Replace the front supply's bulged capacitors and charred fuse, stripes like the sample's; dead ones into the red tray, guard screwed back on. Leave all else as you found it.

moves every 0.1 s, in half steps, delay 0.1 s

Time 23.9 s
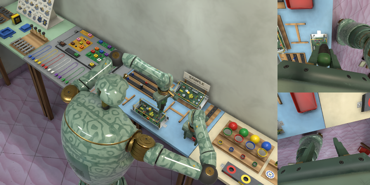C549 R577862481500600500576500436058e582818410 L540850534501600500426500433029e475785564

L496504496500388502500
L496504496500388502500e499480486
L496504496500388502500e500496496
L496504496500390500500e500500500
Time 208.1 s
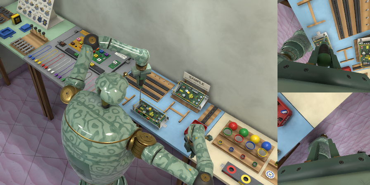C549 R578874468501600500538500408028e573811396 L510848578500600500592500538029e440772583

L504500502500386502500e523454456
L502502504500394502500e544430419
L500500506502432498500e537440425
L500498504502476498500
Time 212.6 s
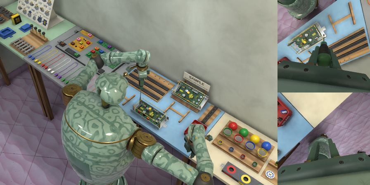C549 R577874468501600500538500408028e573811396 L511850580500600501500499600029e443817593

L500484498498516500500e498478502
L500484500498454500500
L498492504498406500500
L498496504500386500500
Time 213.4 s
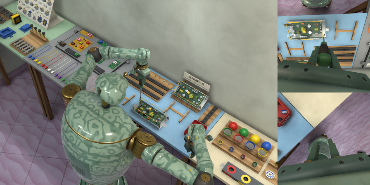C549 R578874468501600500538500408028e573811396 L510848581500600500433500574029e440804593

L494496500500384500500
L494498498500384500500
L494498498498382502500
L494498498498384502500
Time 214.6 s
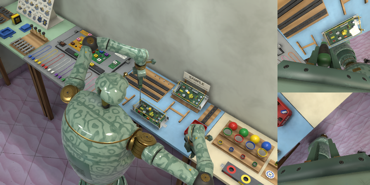C549 R578874468501600500538500408028e573811396 L508848580500600500528500404029e437778587

L504498496498382500500e505488492
L502498498500384500500e504502500
L504500500500384500500e504502500
L504498500498382500500e506498498
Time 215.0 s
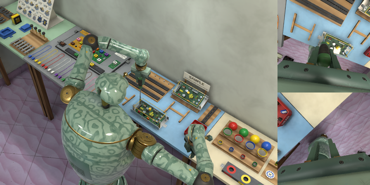C549 R578875468501600500538500408028e573811396 L509848579500600500593500462029e439774584

L504498500498384500500
L504500500500384500500
L504500502500384502500
L502502502498386502500e525460460
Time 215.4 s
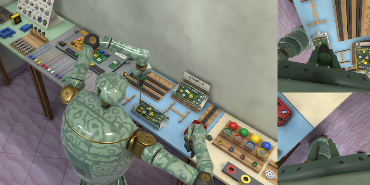C549 R578874468501600500538500408028e573811396 L510848579500600500587500549029e441770581

L500502502500392500500e541432421
L500500504502432498500e535440425
L500496504502476498500
hold
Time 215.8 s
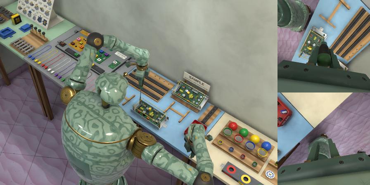C549 R578874468501600500538500408028e573811396 L511849579501600500532500595029e448759568

hold
hold
hold
hold
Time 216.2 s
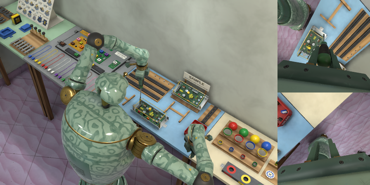C549 R578874468501600500538500408028e573811396 L510849580501600499531500595029e448758567

L500506500
L500510500500498502500
hold
L500502498500500500500
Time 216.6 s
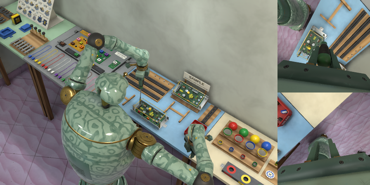C549 R578874468501600500538500408028e573811396 L511850580500600500530500595029e449759567

hold
hold
L498502494498550500500e475532546
L495502492500600500500e456564581
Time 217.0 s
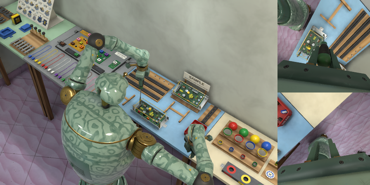C549 R578874468501600500538500408028e573811396 L511850579500600500530500595029e449759567

L494502496498618498500e459570577
L494502498494618500500e468572564
L496502496496618500500
L494502496498618500500
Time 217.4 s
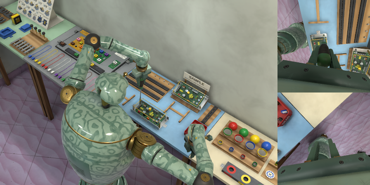C549 R577874468501600500538500408028e573811396 L510850579500600501590500543029e441772582

L494502498498618500500
L494502500498616500500
L494502500498616500500
L496502500498618500500
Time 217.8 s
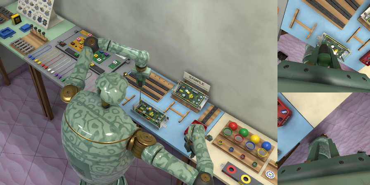C549 R578874468501600500538500408028e573811396 L509850579500600501590500456029e438782588

L496502500498618500500
L498502500498616500500
L498502502500618500500
L498502502498618500500
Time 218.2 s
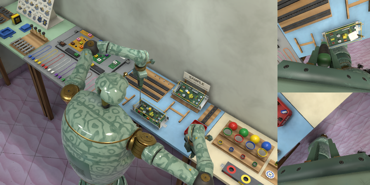C549 R578874468501600500538500408028e573811396 L508850580500600501522500402029e437791592

L500502502498618500500
L502502500500616500500
L502502500500618500500
L504502500500618500500
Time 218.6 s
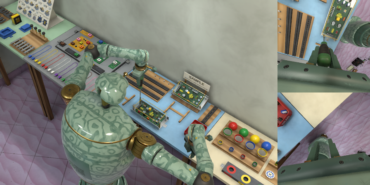C549 R578874468501600500538500408028e573811396 L509850581500600500437500422029e438800594

L504500500500618498500
L504500498500616498500
L504500496500618498500
L506500496500618500500
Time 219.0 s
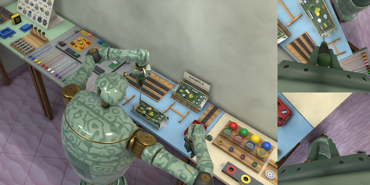C549 R578874468501600500538500408028e573811396 L509851581500600501400500501029e440809594

L506500496498618500500
L504500494498616498500
L502500494498618498500e506526498
L501500492498616498500e502512498
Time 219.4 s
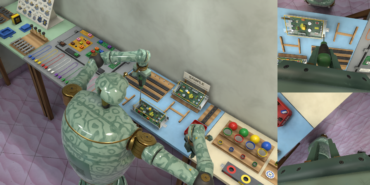C549 R578874468501600500538500408028e573811396 L510851581499600500430499571029e443816593

L499500492498618498500e500506500
L499500492498608498500e498500500
L500492494498566500500e498488502
L500484496498516500500e496478502
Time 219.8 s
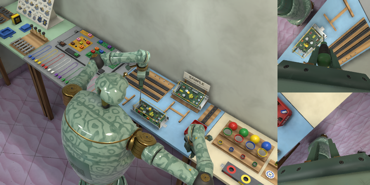C549 R577874468501600500538500408028e573811396 L511851580500600501520499598029e443817593

L498486500498454500500
L498490504498406500500
L498496506500386500500
L498498506500384500500
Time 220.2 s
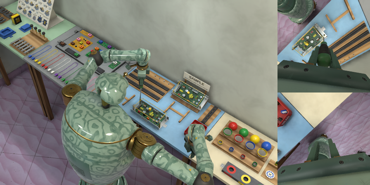C549 R578874468501600500538500408028e573811396 L511848580500600499493501600029e442811593

L496498504500384500500e490468501
L496498502500382500500
L496498500498382500500
L494498500498384502500
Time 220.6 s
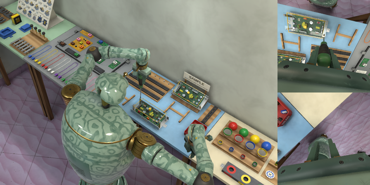C549 R578874468501600500538500408028e573811396 L510848581500600500418500557029e439803593

L494498500498384502500
L494498500500384500500
L494498498500382500500
L494498496498384502500
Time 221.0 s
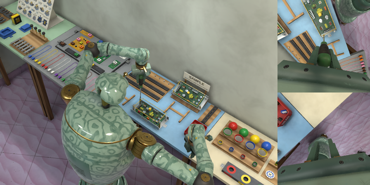C549 R578874468501600500538500408028e573811396 L509848581500600500404500472029e437794592

L496498494498384502500
L498498494500382502500
L498498496500382500500
L498498494498384500500
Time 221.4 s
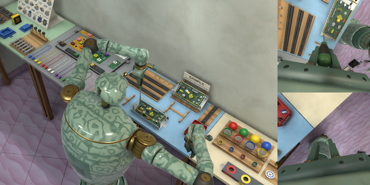C549 R578874468501600500538500408028e573811396 L508848580500600500463500407029e437785590

L498498494498382500500
L500498496500384502500
L502498496500384500500e511470481
L504498496500382500500e505488492
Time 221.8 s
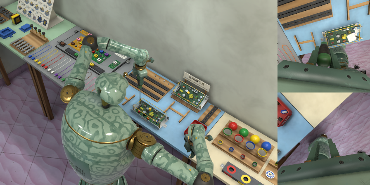C549 R578874468501600500538500408028e573811396 L508848579500600500539500408029e438776585

L504498496498384500500e506496496
L504498498498384500500e506498498
L504498500500384500500e504498498
L504500500500382500500
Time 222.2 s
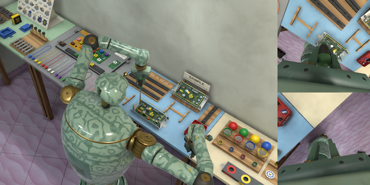C549 R578874468501600500538500408028e573811396 L509848579500600499599500483029e439774584

L504500500500382500500
L504498502498382500500
L502500502498388500500e521458460
L500504502500394500500e543432421
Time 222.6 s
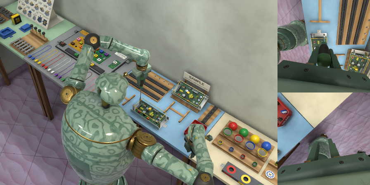C549 R578874468501600500538500408028e573811396 L510849579500600499574500567029e442768579

L500500504502432500500e539442425
L502496504502474500500
hold
hold
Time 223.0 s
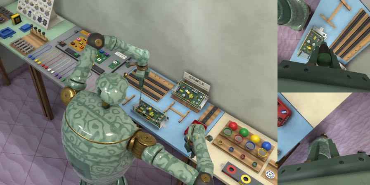C549 R578875467501600500538500408028e573811396 L511849579500600500531500595029e448758567

hold
hold
hold
hold
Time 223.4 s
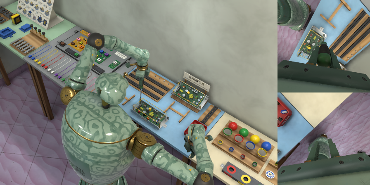C549 R578874468501600500538500408028e573811396 L511849579500600500531500595029e448759567

L498500500
hold
hold
L498504500
L498510500
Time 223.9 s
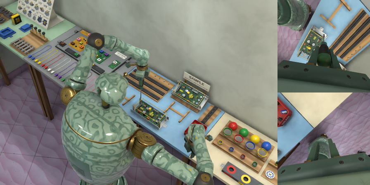C549 R578874468501600500538500408028e573811396 L511849579500600500531500595029e448759567

hold
hold
hold
L498498500
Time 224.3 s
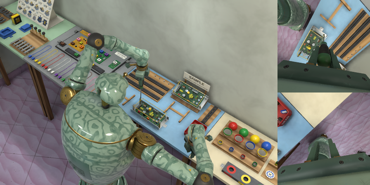C549 R577874468501600500538500408028e573811396 L511850579500600500531500595029e448759567

L498490500
hold
L500494498
hold
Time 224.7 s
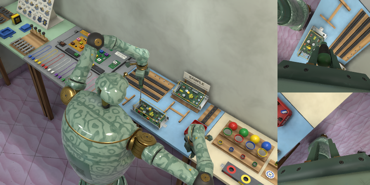C549 R578874468501600500538500408028e573811396 L510849580500600500531500595029e448758567

hold
L498498500
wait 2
L500496500
hold
